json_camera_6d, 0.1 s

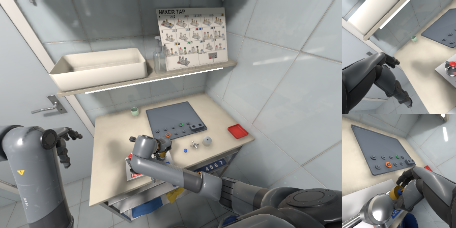R -49 198 666, -1 73 68, 62 -53 58, 50, tips 17 13 123, 27 80 124, 6 80 125, -13 40 66. L -368 131 461, 0 73 68, 26 65 -71, 96, tips 17 13 122, 29 -106 123, 6 -107 125, -18 -107 121. Base. Camera 681, 0 -73 -68
{"right": {"position": [-0.049, 0.198, 0.666], "rotation": [-0.783, -0.430, 0.448, 0.621, -0.530, 0.578], "gripper": 0.050, "thumb": [0.017, 0.013, 0.123], "index": [0.027, 0.080, 0.124], "middle": [0.006, 0.080, 0.125], "ring": [-0.013, 0.040, 0.066]}, "left": {"position": [-0.368, 0.131, 0.461], "rotation": [0.964, -0.181, 0.192, 0.264, 0.654, -0.709], "gripper": 0.096, "thumb": [0.017, 0.013, 0.122], "index": [0.029, -0.106, 0.123], "middle": [0.006, -0.107, 0.125], "ring": [-0.018, -0.107, 0.121]}, "base": [0.000, 0.000, 0.000]}

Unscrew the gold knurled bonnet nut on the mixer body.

{"right": {"position": [-0.050, 0.198, 0.665], "rotation": [-0.785, -0.428, 0.449, 0.620, -0.531, 0.578], "gripper": 0.048, "thumb": [0.017, 0.016, 0.123], "index": [0.027, 0.078, 0.124], "middle": [0.006, 0.077, 0.125], "ring": [-0.013, 0.040, 0.066]}, "left": {"position": [-0.369, 0.131, 0.461], "rotation": [0.964, -0.182, 0.192, 0.265, 0.654, -0.709], "gripper": 0.096, "thumb": [0.017, 0.013, 0.122], "index": [0.029, -0.106, 0.123], "middle": [0.006, -0.107, 0.125], "ring": [-0.018, -0.107, 0.121]}, "base": [0.000, 0.000, 0.000]}
